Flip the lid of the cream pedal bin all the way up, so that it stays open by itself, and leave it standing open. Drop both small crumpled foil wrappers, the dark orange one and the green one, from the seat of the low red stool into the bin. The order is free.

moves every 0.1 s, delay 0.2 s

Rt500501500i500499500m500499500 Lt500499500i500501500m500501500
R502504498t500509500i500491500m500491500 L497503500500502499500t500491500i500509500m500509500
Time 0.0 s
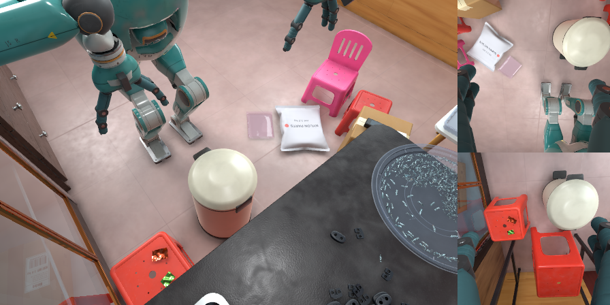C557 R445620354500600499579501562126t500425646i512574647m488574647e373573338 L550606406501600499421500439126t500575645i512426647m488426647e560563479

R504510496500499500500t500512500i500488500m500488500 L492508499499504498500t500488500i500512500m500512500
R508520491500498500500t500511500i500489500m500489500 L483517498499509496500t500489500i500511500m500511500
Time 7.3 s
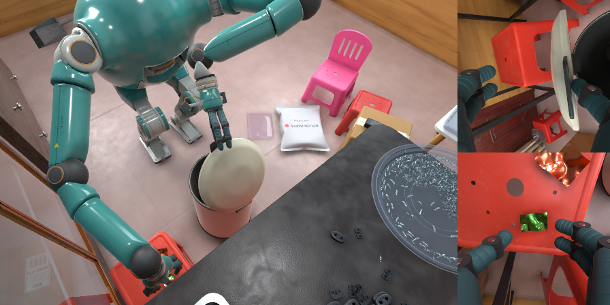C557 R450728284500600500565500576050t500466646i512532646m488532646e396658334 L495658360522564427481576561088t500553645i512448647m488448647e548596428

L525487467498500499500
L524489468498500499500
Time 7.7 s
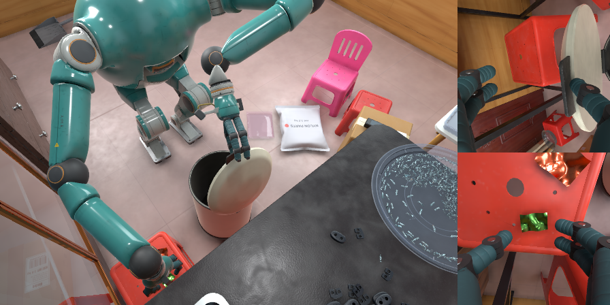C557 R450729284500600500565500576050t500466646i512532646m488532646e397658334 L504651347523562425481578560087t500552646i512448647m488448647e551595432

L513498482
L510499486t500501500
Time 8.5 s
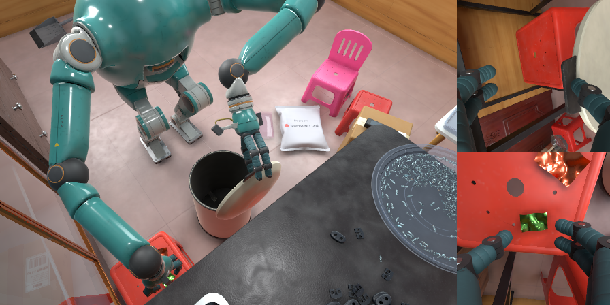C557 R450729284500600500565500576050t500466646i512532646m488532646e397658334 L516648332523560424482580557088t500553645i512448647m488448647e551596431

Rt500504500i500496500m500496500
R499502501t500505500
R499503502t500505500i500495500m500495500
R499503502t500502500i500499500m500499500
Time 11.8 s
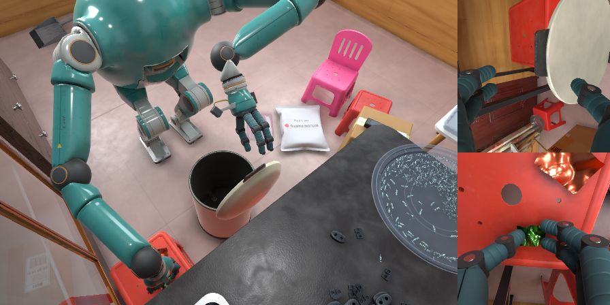C557 R449735285500600500565500576016t500482646i512515647m488515647e396661336 L518647351535563430463577551088t500553646i512448647m488448647e554595437

Rt500505500i500494500m500494500 L537500536501477508500
Rt500506500i500494500m500494500 L536500535501477507500
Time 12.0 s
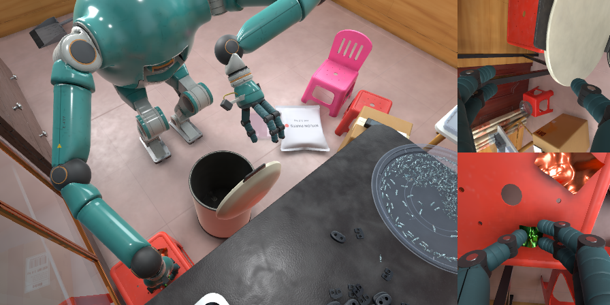C557 R449735285500600500565500576010t500484646i512512647m488511647e396661336 L525647359541565437451575545088t500553646i512448647m488448647e558596442

Rt500506499i500494499m500493499 L536500534501478507500
Rt500507499i500493499m500492499 L536500533501478507500
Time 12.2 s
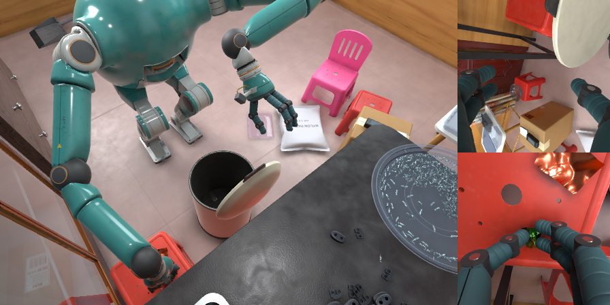C557 R449735285500600500565500576005t500486646i512509647m488509647e396660336 L533647367547568444439571535088t500553646i512448647m488448647e561596448

Rt500507499i500494499 L536499533501478508500
Rt500505498i500496498m500494498 L533499531501479507500e506498528
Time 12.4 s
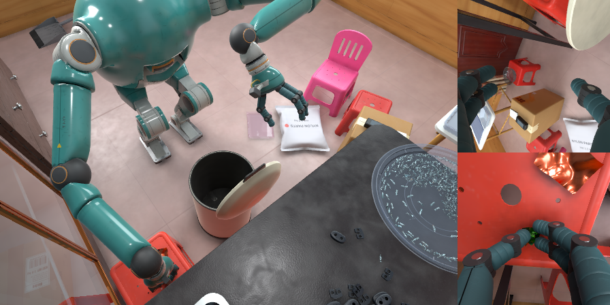C557 R450735285500600500565500576002t500488646i512506648m488507648e397660336 L541647375552571453430567525088t500553646i512448647m488448647e563597454

Rt500509496i500493497m500491496 L528500527501482506500
Rt500513494i500490495m500489495 L520500519501488504500
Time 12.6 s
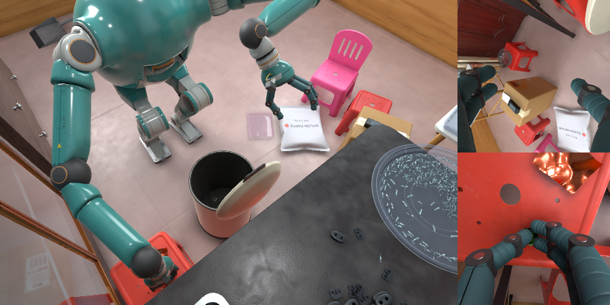C557 R450735285501600500565500576000t500490646i512504647m488505648e396660336 L549647383554575462423563513088t500553646i512448647m488448647e565598461

L512500511501493502500
Rt500512495
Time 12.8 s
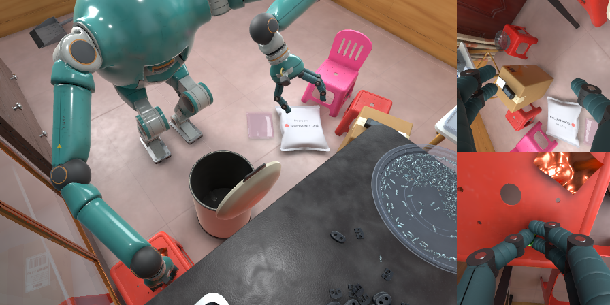C557 R450735285501600500565500576000t500491646i512502646m488503647e396661336 L555647389555578470419559502088t500553646i512448647m488448647e566597467

Ri500496498 L501500500500499500500
hold
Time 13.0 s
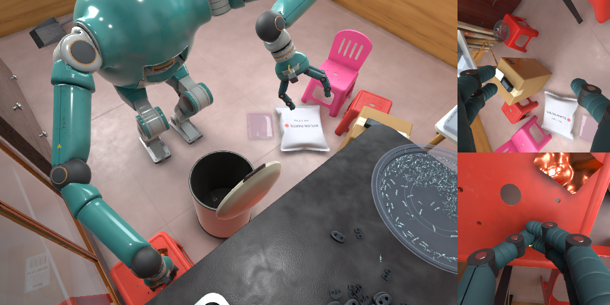C557 R450735285501600500565500576000t500492645i512499645m488503647e396661336 L557648391555579473418557499088t500553646i512448647m488448647e567597469

R499500500
R499495501
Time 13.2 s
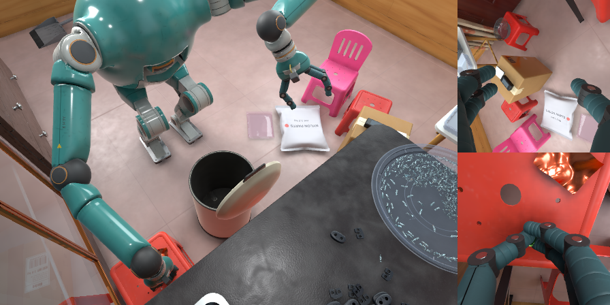C557 R450735285501600500565500576000t500493645i512497644m488503647e396661336 L558647392556579474418557497088t500553646i512448647m488448647e567598469

R500487500 L500500500
R500477500
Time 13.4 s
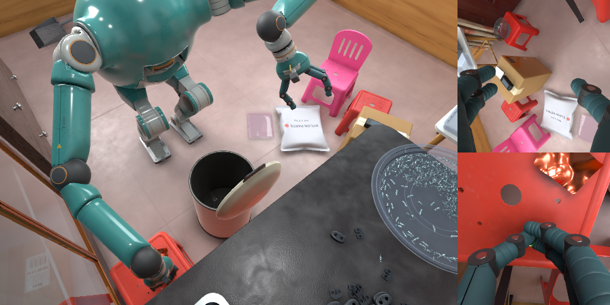C557 R449735285500600500565500576000t500493645i512497644m488503647e396661336 L558648392556579474418557498088t500553646i512448647m488448647e567598469

R500472500
R500477500
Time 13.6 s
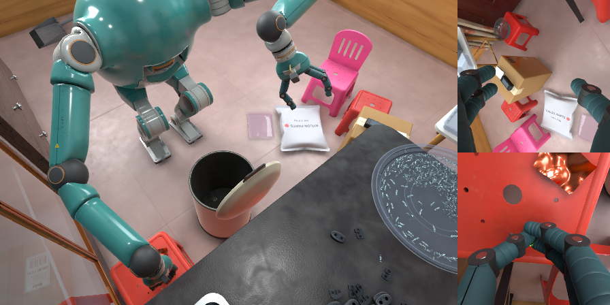C557 R449732285500600500565500576000t500493645i512497644m488503647e395660335 L558647392556579474418557498088t500553646i512448647m488448647e567598469

R500485500
R500494500
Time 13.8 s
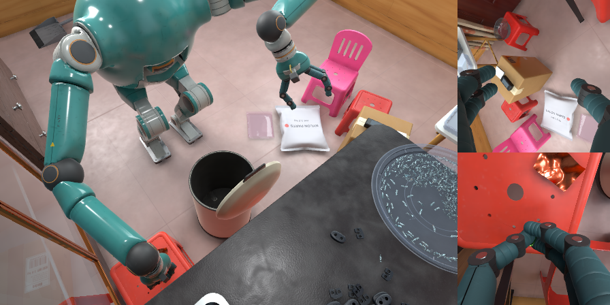C557 R449727285500600500565500576000t500493645i512497644m488503647e393658334 L558647392556579474418557498088t500553646i512448647m488448647e567598469

R500498500
R500500500
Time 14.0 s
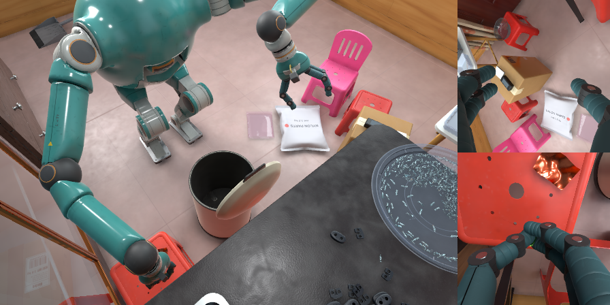C557 R449723285500600500565500576000t500493645i512497644m488503647e393656334 L558647392556579474418557498088t500553646i512448647m488448647e567598469

hold
R501500502
R503498507
R506496514
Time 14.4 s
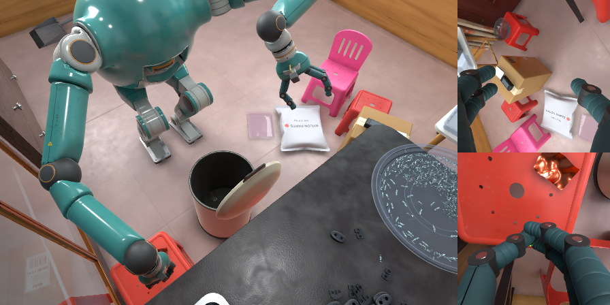C557 R449723285500600500565500576000t500493645i512497644m488503647e393656334 L558647392556579474418557498088t500553646i512448647m488448647e567598469

R511494524
R516492534
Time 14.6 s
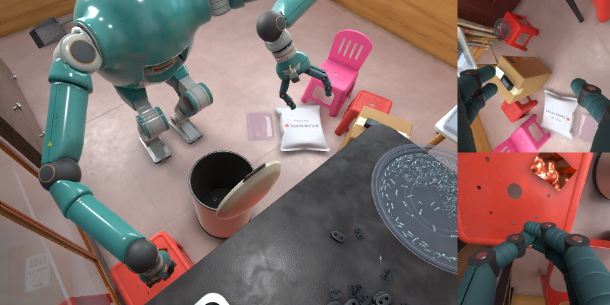C557 R450723287500600500565500576000t500493645i512497644m488503647e392656334 L558647392556579474418557498088t500553646i512448647m488448647e567598469

R519489541
R520488545
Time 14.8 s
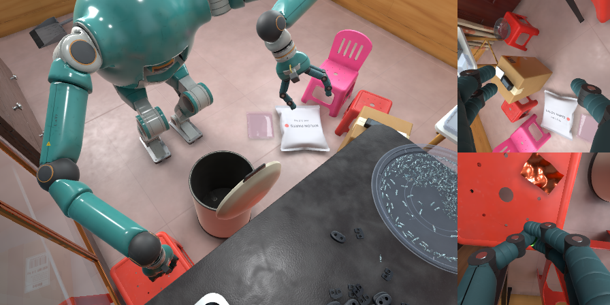C557 R452721291501600500565500576000t500493645i512497644m488503647e391657334 L558647392556579474418557498088t500553646i512448647m488448647e567598469

R521488547501500501500
R521489547
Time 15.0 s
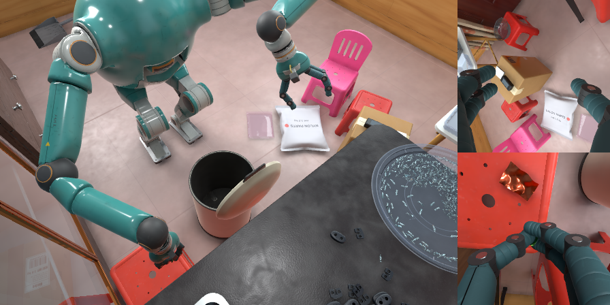C557 R456719300501600499565500576000t500493645i512497644m488503647e389658334 L558647392556579474418557498088t500553646i512448647m488448647e567598469

R521491546
R521492545
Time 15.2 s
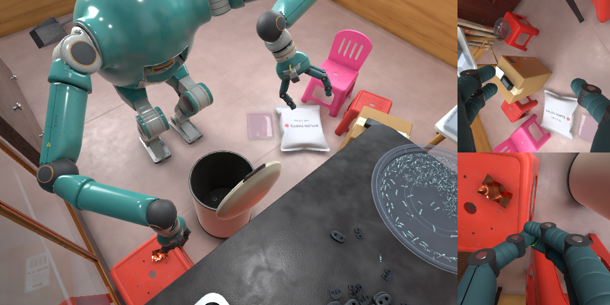C557 R460717308501600499565500576000t500493645i512497644m488503647e390659335 L558647392556579474418557498088t500553646i512448647m488448647e567598469

R522494546
R522496547
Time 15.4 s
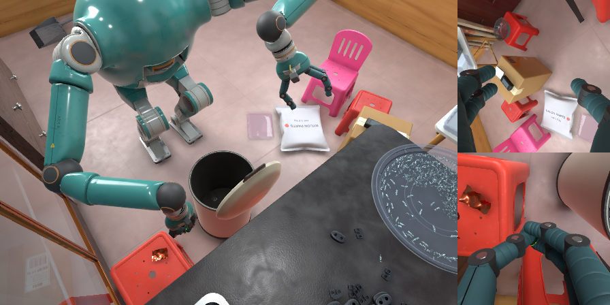C557 R465714320500600500565500576000t500493645i512497644m488503647e392660336 L558647392556579474418557498088t500553646i512448647m488448647e567598469

R522497547e522508505
R521497546e524500502
